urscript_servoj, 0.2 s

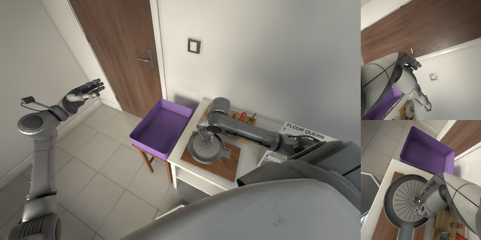R joints 4 50 -29 129 40 -89 26, 412 -320 160, -41 -17 -90, 84 33 -44, 21, tips 14 25 134, 16 77 135, 7 47 80, -11 43 71. L joints 24 19 -2 85 -87 50 -136, 675 95 445, 0 -99 17, -96 5 29, 104, tips 9 10 133, 25 -112 135, 7 -113 135, -11 -113 131. Torso joints 923. Camera 123 -31 814, 56 -25 -79, -41 -91 0
servoj([0.0727, 0.8755, -0.5086, 2.2479, 0.6965, -1.5600, 0.4593]) # right
rq_move(204) # right
set_thumb([0.014, 0.025, 0.134]) # right
set_index([0.016, 0.077, 0.135]) # right
set_middle([0.007, 0.047, 0.080]) # right
set_ring([-0.011, 0.043, 0.071]) # right
servoj([0.4210, 0.3387, -0.0382, 1.4891, -1.5167, 0.8795, -2.3671]) # left
rq_move(0) # left
set_thumb([0.009, 0.010, 0.133]) # left
set_index([0.025, -0.112, 0.135]) # left
set_middle([0.007, -0.113, 0.135]) # left
set_ring([-0.011, -0.113, 0.131]) # left
set_torso([0.923])

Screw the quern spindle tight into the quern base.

servoj([0.1382, 0.9663, -0.5927, 2.2484, 0.8366, -1.4537, 0.0556]) # right
set_middle([0.007, 0.047, 0.079]) # right
servoj([0.4215, 0.3386, -0.0381, 1.4878, -1.5160, 0.8801, -2.3680]) # left
